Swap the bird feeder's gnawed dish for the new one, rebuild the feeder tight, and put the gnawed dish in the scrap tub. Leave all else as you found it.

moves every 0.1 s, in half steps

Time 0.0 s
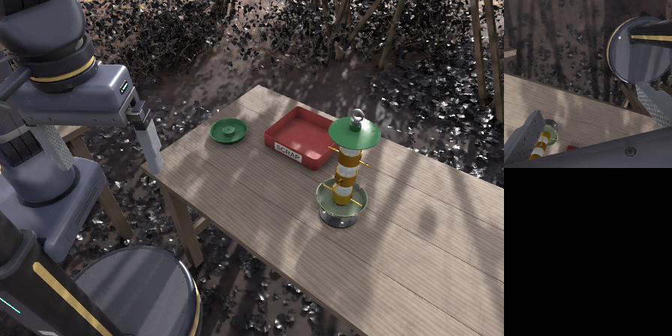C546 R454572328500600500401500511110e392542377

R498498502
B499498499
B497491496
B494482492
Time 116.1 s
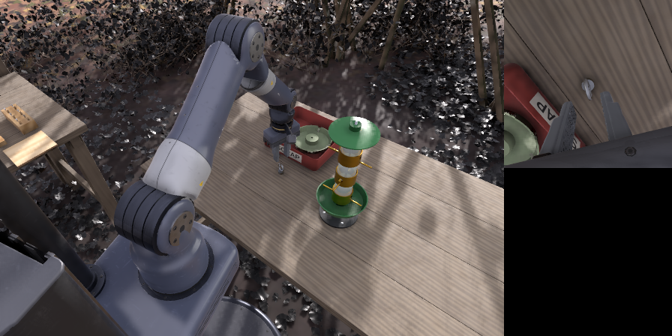C546 R516699459500600500416500446032e490574413

R498508500
hold
hold
hold
R500512498
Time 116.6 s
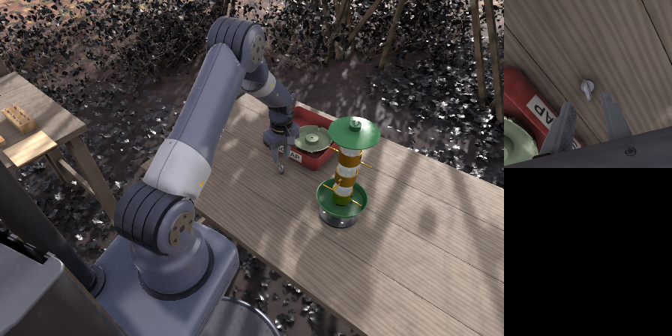C546 R516700460500600500415499448032e490575414

R500526498502502498500
R500540498
R500548498500500500500
R500542498
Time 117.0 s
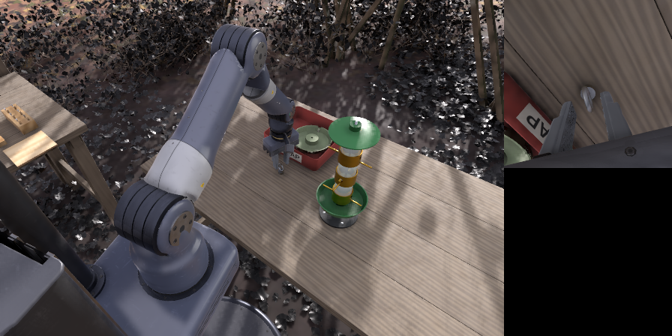C546 R516709460500600500415500448032e492581416

R500528498
R500512498
hold
hold
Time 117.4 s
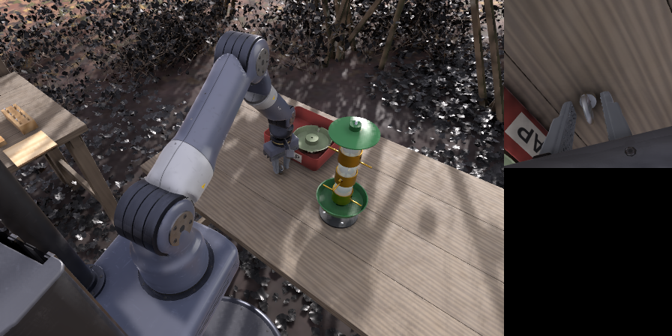C546 R516713459500600500415500448032e493584417

R500498498500500500468
hold
hold
hold
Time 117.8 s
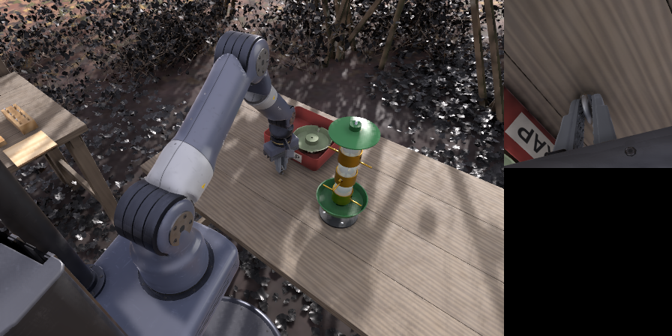C546 R516713459500600500415500448008e493584417

hold
hold
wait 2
R500484498
R500466498
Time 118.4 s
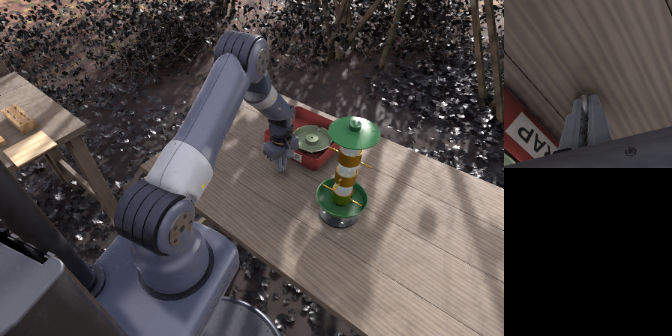C546 R516712459500600500415500448005e492583417

R504438496500496500500
R508412490500492500500
R516392480500490500500
R525380471500488500500
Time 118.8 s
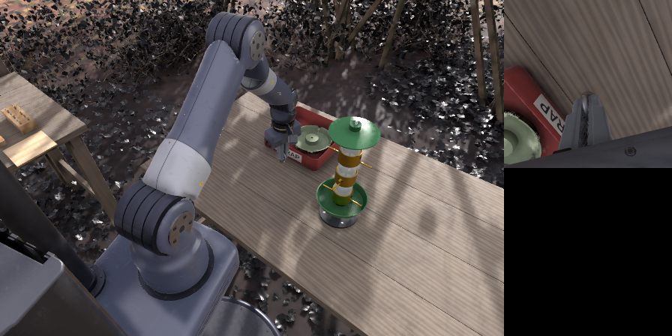C546 R518694457500600500417500444005e490570410

R531376465500484500500
R531376463500482502500
R533376461500478502500
R535378459498476500500
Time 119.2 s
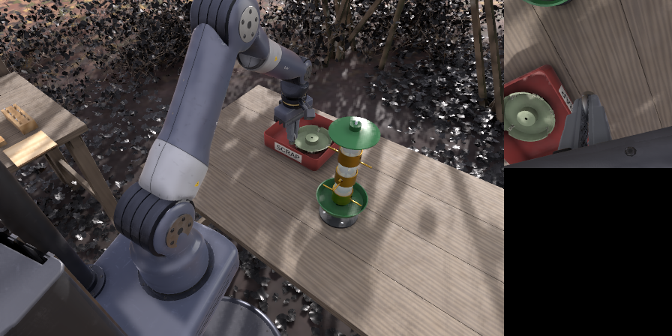C546 R525667450500600501426500433005e488554396

R537380457498474500500
R539382457500474500500
R543382455500472500500
R545386451500470500500
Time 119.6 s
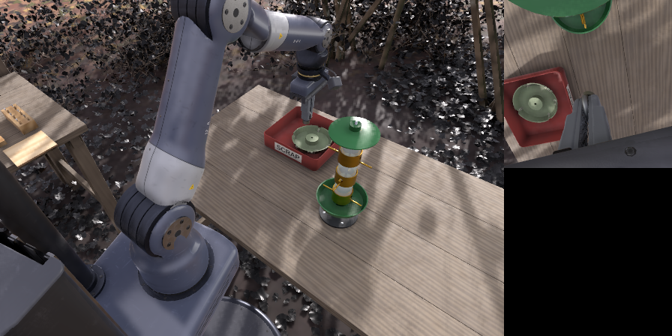C546 R534640440500600500441500419005e485544382

R547392447500468500500
R553396441500466500500
R560416435500464500500
R564442430500462500500
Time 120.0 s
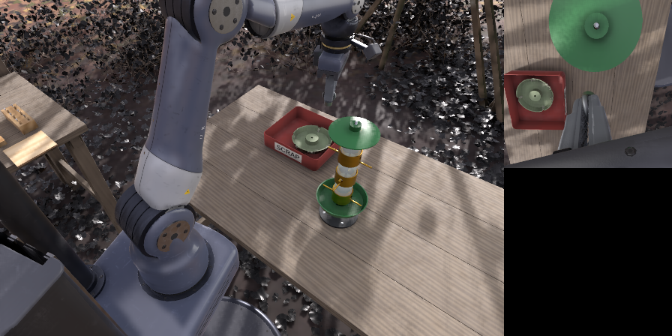C546 R545619428499600501464501407005e485540373

R564480430498466498500
R557512439498472498500
R537526459500480500500
R519526478500488500500
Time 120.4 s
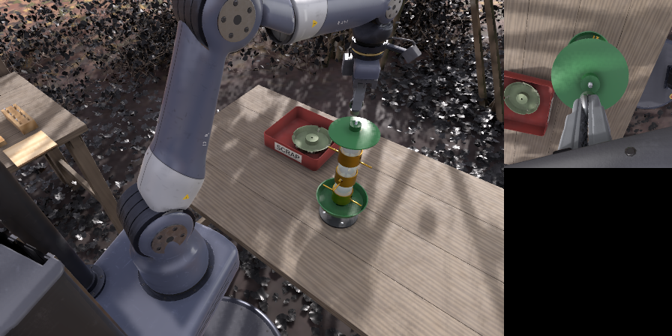C546 R557619415499600500484500401005e489541369

R506516492
hold
hold
hold
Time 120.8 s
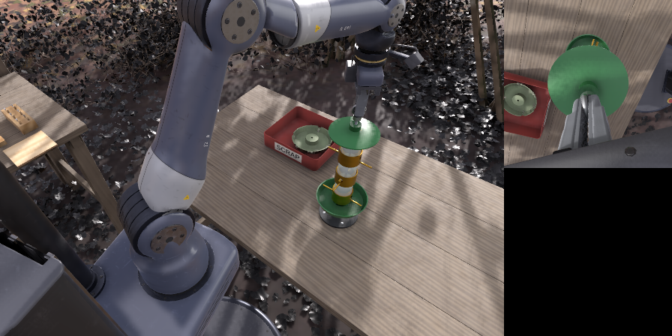C546 R558621414500600500486500401005e490541369

R498504498
R498508498
R498510500
R498512500
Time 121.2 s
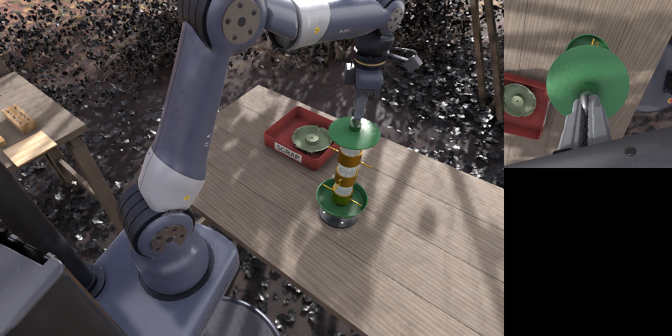C546 R558623414500600500486500401005e490541369

R498512498
R498508498502498500500
R498504500
R498504500500500500500
hold
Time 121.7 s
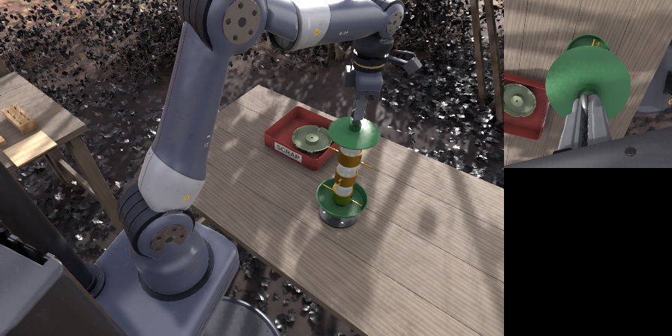C546 R558624414500600500487500401005e491541369

hold
R498504500500550500500
R498504500500598500500
R498504500500614500500
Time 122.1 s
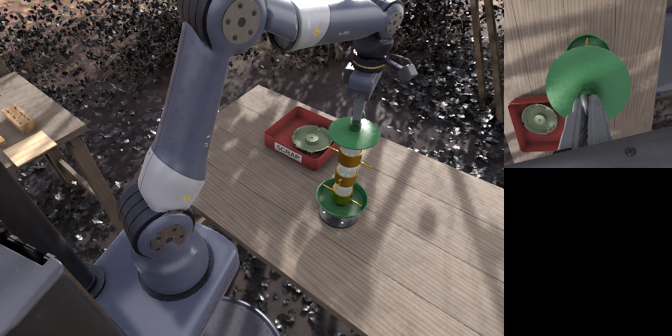C546 R558624414500600500444500417005e491541369

R498504500500618500500
R498504500500618500500
R498504500500618500500
R500504500500618500500
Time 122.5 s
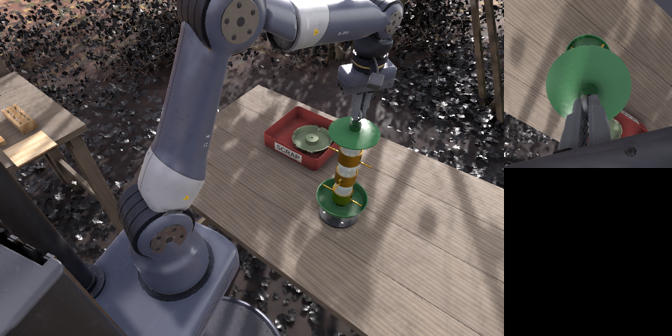C546 R558624414501600501400501491005e490541369

R500504500500618500500
R500504500500618500500
R500504500500618500500
R500504500500618500500
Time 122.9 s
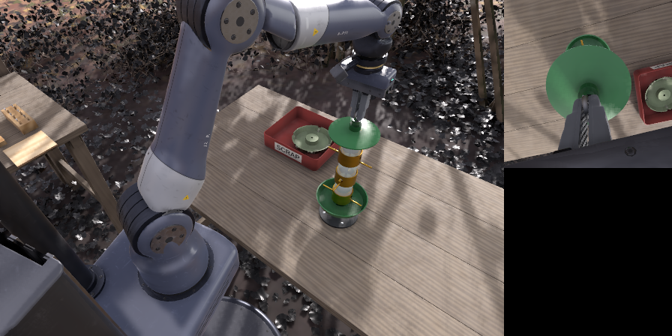C546 R558624414501600500430500571005e490541369

R500504500500618502500
R500504500500618502500
R500502500500618500500
R500502498500618500500
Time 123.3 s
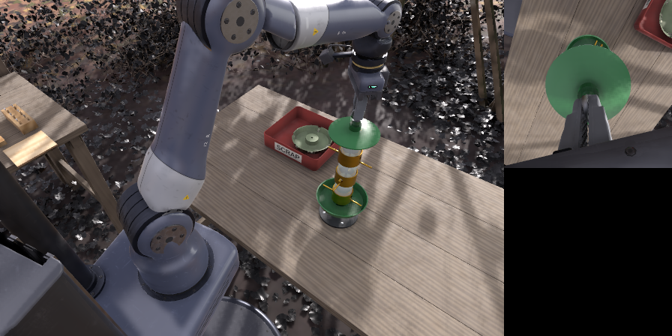C546 R558624414501600500510500599005e490541369

R500502498500620502500
R500502498500620502500
R500502498500618502500
R500502498500618502500
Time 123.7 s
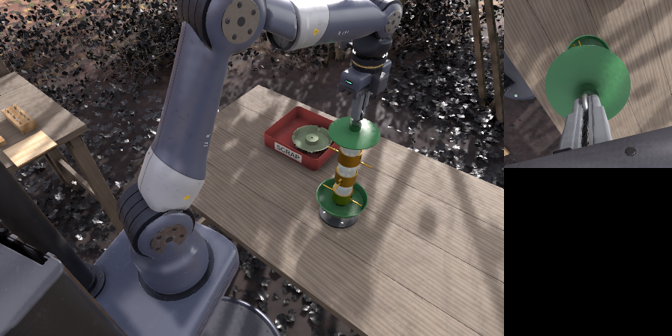C546 R558624414500600500583500555005e490541369

R500502498500618500500
R500502498500618500500
R500502498500618500500
R500502496500620500500
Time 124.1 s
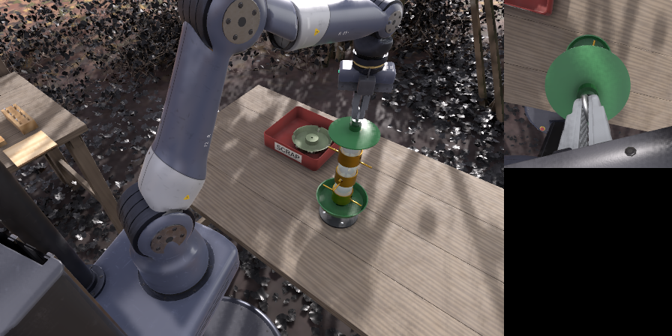C546 R558624414500600500596500471005e491541369

R500502496500612500500
R498502498500570500500
R498502498500526500500
hold
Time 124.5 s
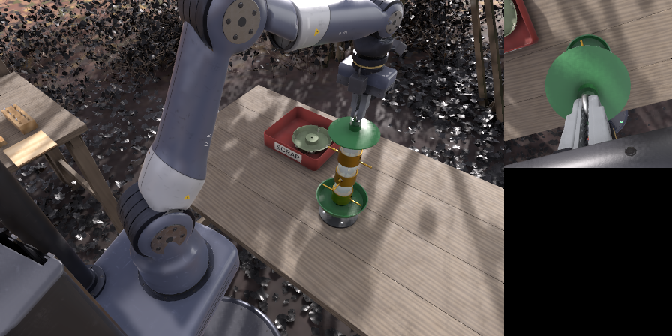C546 R558624414500600500575500434005e491541369

hold
R498502498500502500515
hold
R498500498500500500500
R500498498
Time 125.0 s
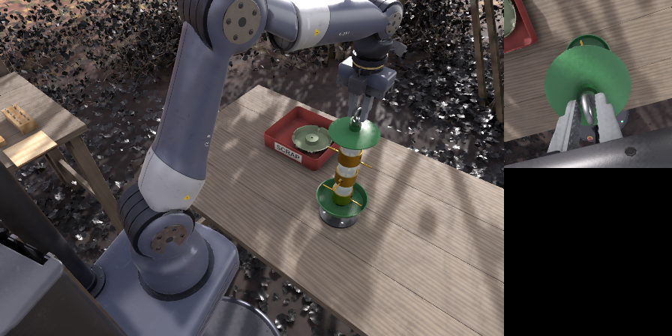C546 R558624414500600500575500434020e491541369

R500498498500474500522
R500500498500426500500
R498500498500394500500
R498498498500386500500
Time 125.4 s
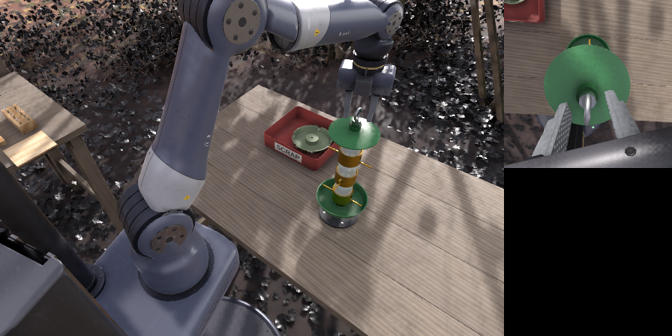C546 R558624414500600500597500475042e491541369

R498498500500382500500
R500498500500382502500
R500500498500382502500
R500500498502384500500
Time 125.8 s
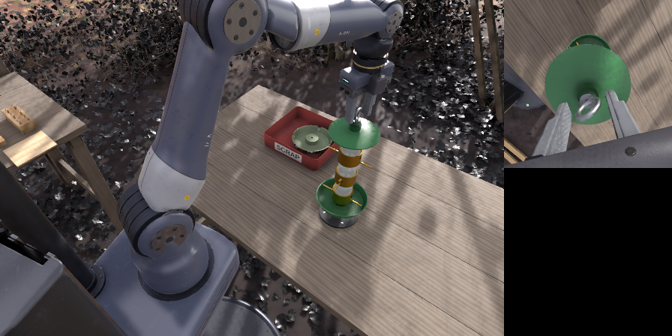C546 R558624414500600499581501559042e491541370

R498498498502382500500
R498498498500384500500
R500500500500382500500
R500500500500382500500
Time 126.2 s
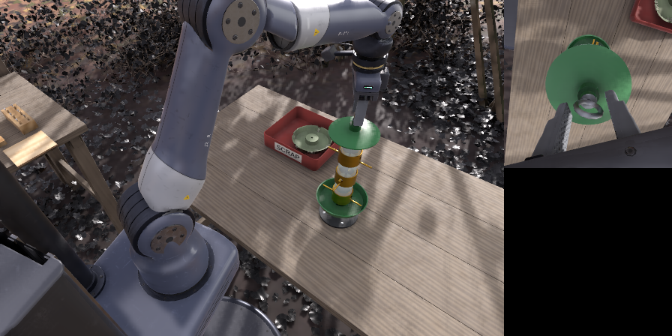C546 R558624414500600500504500600042e490541369

R500498498500382500500
R498498498500384500500
R498498500500382500500
R498498500500384500500
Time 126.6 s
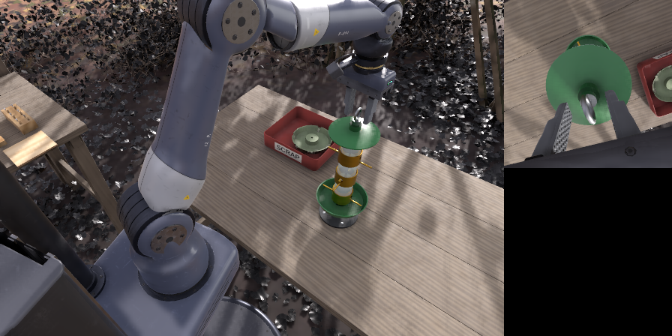C546 R558624414500600500425500567042e490541369

R500500498500382500500
R500500498500382500500
R500498498500384500500
R498498500500384500500
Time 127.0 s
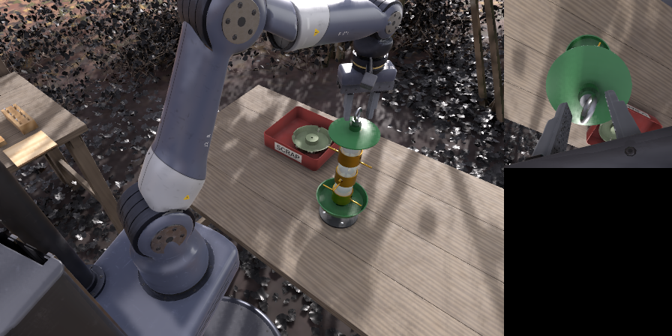C546 R558624414500600500401500484042e490541369

R498498500500384500500
R498500500500382500500
R500500498500382500500
R500500498500382500500
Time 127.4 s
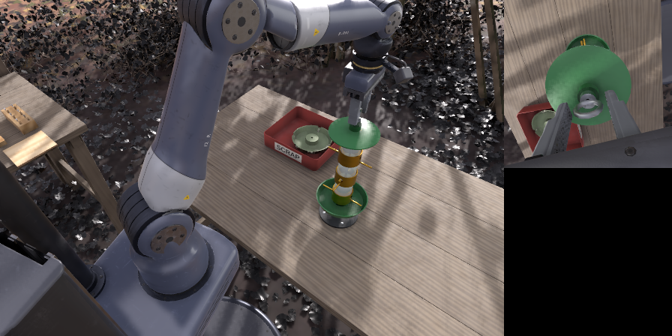C546 R558624414500600500451500413042e490541369

R500498498500384500500
R498498498500382502500
R498498498500408502460
R500500500502456500460
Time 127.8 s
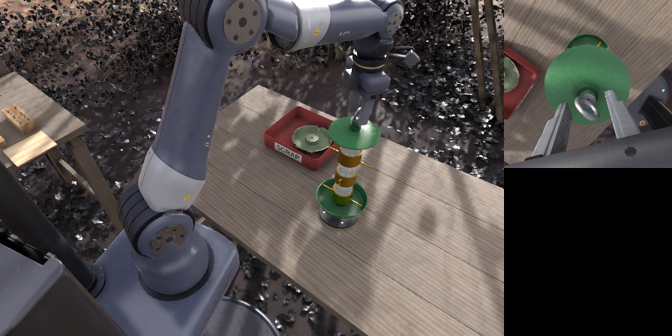C546 R558624414499600500529500404042e491541369

R500500500502488500460
R498498498500500500467
hold
hold
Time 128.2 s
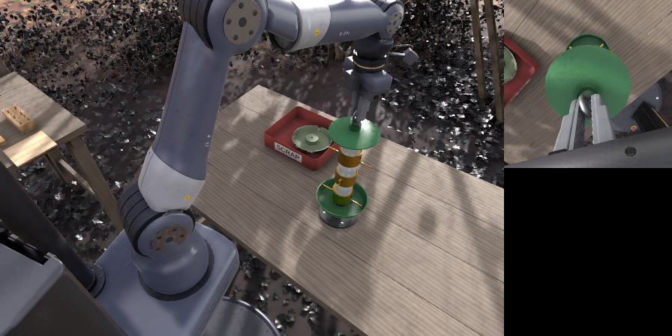C546 R558624414499600500534500406007e491541369

hold
hold
R500500498500526500500
R500500498500574500500
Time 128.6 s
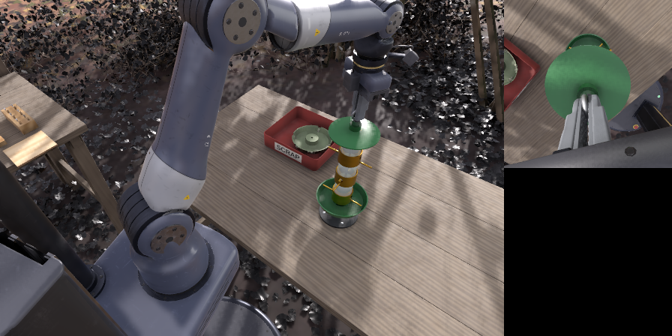C546 R558624414499600500526500404005e491541369

R500500498500608500500
R500500498500616500500
R500500498500616500500
R500500498500618500500
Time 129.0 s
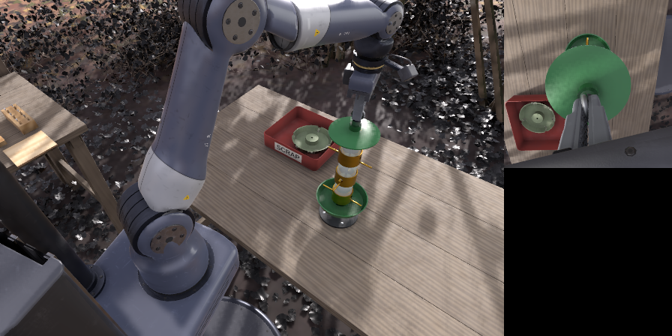C546 R558624414500600501446500416005e491541369

R500500498498620500500
R500500498498618500500
R500500498498616500500
R500500498498618500500
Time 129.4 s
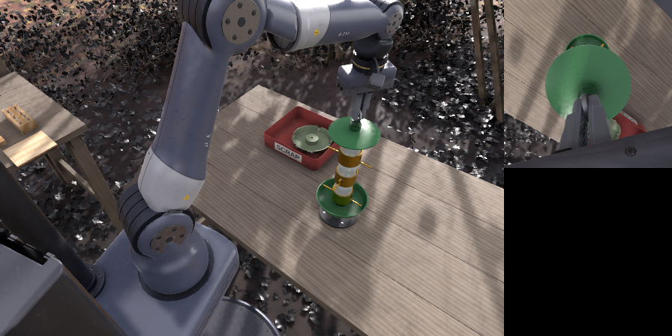C546 R558624414500600501401500489005e490541369

R500500498498618500500
R500500498498618500500
R500500498498616500500
R500500498498618500500
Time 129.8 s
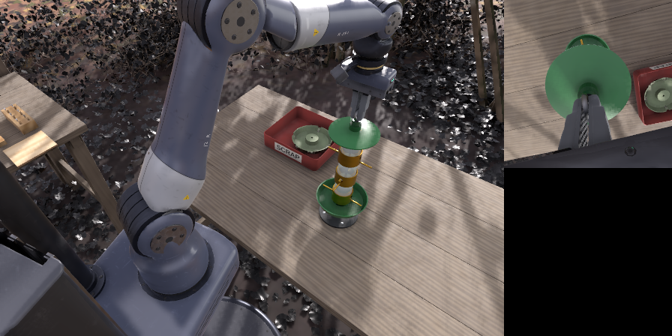C546 R558624414501600500429500570005e490541369

R500500498498618502500
R500500498500618502500
R500500498500616500500
R500500498500618502500
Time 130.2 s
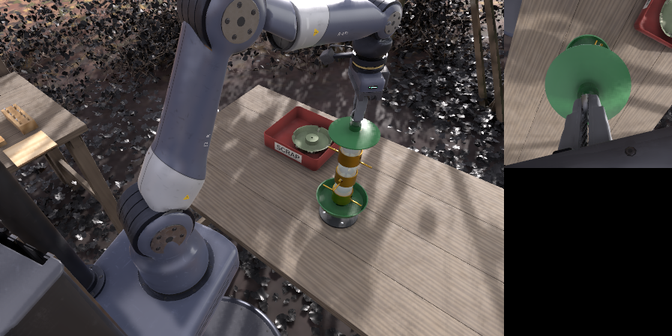C546 R558624414501600500510500600005e490541369

R500500498500618502500
R500500498500618500500
R500500498500616500500
R500500498500616502500
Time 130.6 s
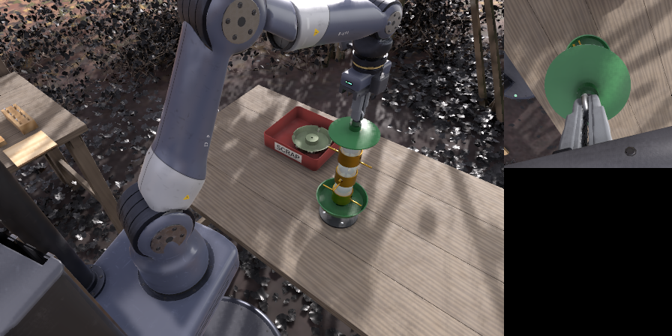C546 R558624414500600500583500555005e490541369

R500500498500618500500
R500500498500618500500
R500500498500618500500
R500500498500618500500
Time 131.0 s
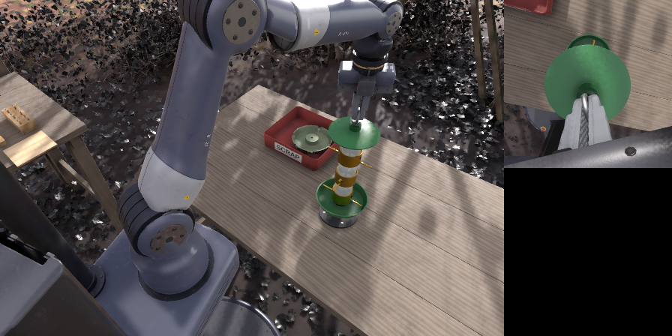C546 R558624414500600500595500470005e491541369

R500500498500592500500
R500500498500544500500
hold
hold
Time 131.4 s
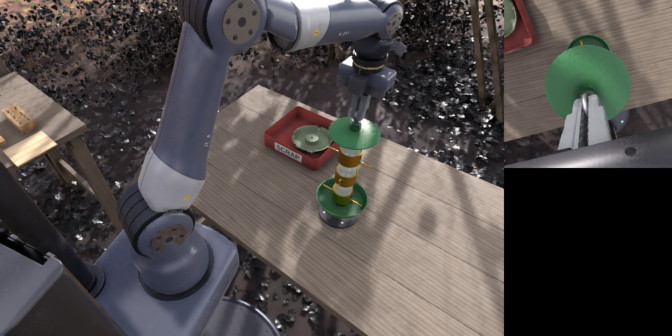C546 R558624414500600500575500434005e491541369

R500500498500500500515
hold
hold
R498498500
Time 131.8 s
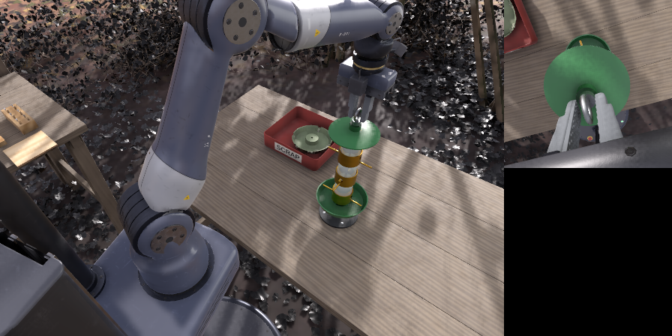C546 R558624414500600500575500433020e491541369

R498498500500492500522
R498498500500450500500
R498498498500406500500
R500498498500386500500
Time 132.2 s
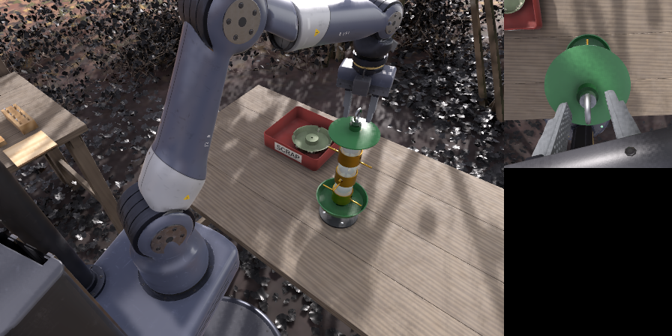C546 R558624414500600500594500465042e491541369

R500500498500384500500
R498500500500384500500
R498498500500382502500
R500498498500382502500
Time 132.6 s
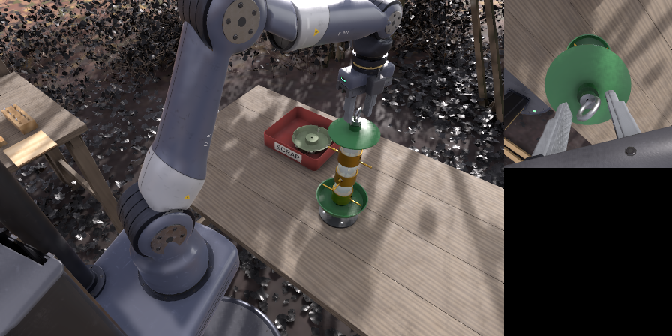C546 R558624414500600499586500550042e491541370

R500500498502382500500
R498500498502380500500
R498498498500384500500
R500498500500384500500
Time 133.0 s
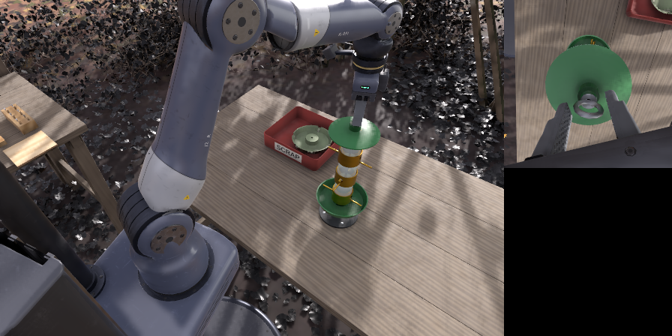C546 R558624414500600500515500599042e490541369

R500498500500384500500
R500500498500382500500
R498500498500382500500
R498500498500384500500
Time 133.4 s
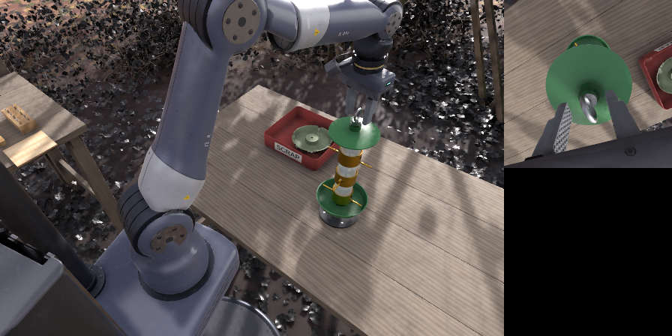C546 R558624414500600500433500574042e490541369

R498498500500382500500
R500498500500384500500
R500498500500384500500
R500500498500382500500
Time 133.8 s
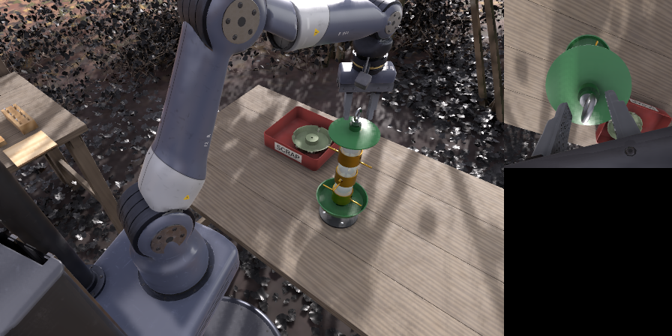C546 R558624414500600500400500495042e490541369

R498500498502382500500
R498500498500384500500
R500498498500382500500
R500498500500382500500
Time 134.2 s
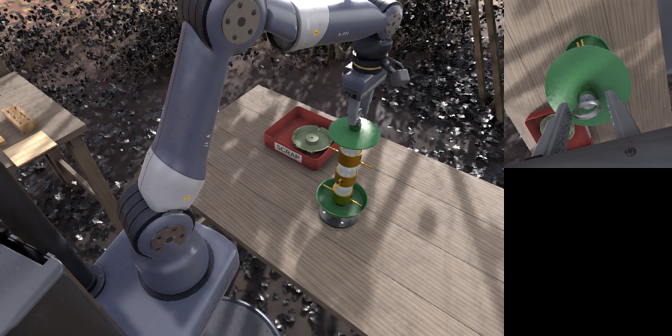C546 R558624414500600500441500419042e491541369

R498498500500382500500
R498500498500382500500
R500500498500392500460
R500500498500432500460
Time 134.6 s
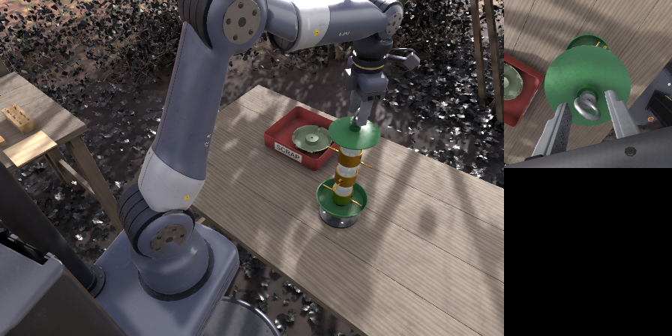C546 R558624414500600500523500403040e491541369

R498498500500476500460
hold
hold
hold
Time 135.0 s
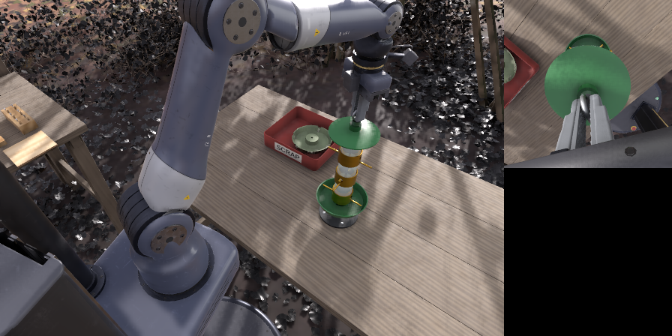C546 R558624414500600500533500406006e491541369

hold
hold
R500498498500508500500
R500500498500548500500
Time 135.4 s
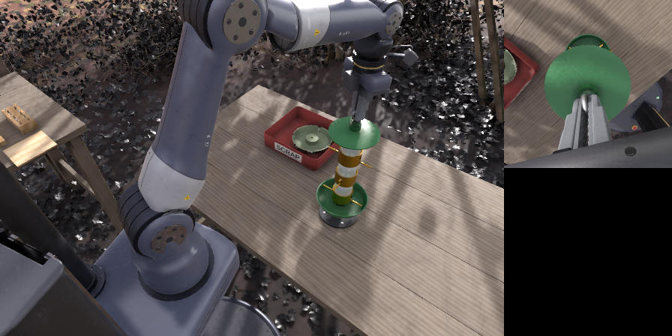C546 R558624414500600500531500405005e491541369

R500500498500592500500
R500500498500612500500
R500500498500616500500
R500500498500620500500
